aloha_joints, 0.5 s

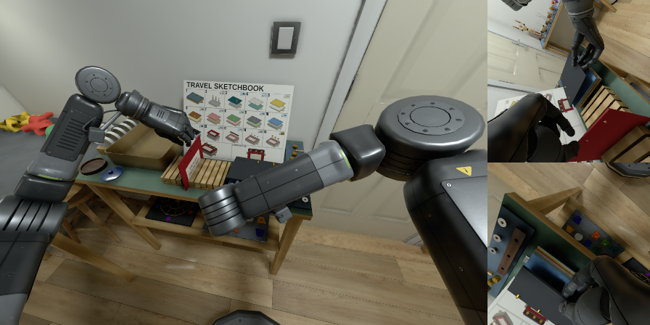R joints 115 3 -108 114 58 -93 -59, 493 8 883, 98 -16 -14, -14 -2 -99, 0, tips 14 40 124, 21 53 126, 4 54 125, -13 52 121, -28 50 109. L joints 77 44 -33 91 93 -91 -65, 566 222 964, 42 -5 -91, 12 99 0, 0, tips 15 -36 124, 16 -58 125, 6 -44 74, -10 -40 66, -21 -40 59. Torso joints 174. Base. Head 4 33. Camera 172 8 1260, 73 6 -68, 7 -100 -1
[1.350, 0.762, -0.583, 1.584, 1.630, -1.588, -1.139, 0.00, 0.015, -0.036, 0.124, 0.016, -0.058, 0.125, 0.006, -0.044, 0.074, -0.010, -0.040, 0.066, -0.021, -0.040, 0.059, 2.001, 0.057, -1.883, 1.983, 1.013, -1.625, -1.025, 0.00, 0.014, 0.040, 0.124, 0.021, 0.053, 0.126, 0.004, 0.054, 0.125, -0.013, 0.052, 0.121, -0.028, 0.050, 0.109, 0.174, 0.000, 0.000, 0.000, 0.068, 0.571]

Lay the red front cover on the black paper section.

[1.271, 0.769, -0.587, 1.610, 1.604, -1.532, -1.166, 0.00, 0.015, -0.036, 0.124, 0.016, -0.058, 0.125, 0.006, -0.044, 0.074, -0.010, -0.040, 0.066, -0.021, -0.040, 0.059, 2.009, 0.072, -1.862, 1.966, 1.067, -1.607, -1.097, 0.00, 0.015, 0.059, 0.116, 0.020, 0.040, 0.120, 0.005, 0.052, 0.125, -0.012, 0.048, 0.120, -0.028, 0.050, 0.109, 0.174, 0.000, 0.000, 0.000, 0.068, 0.572]
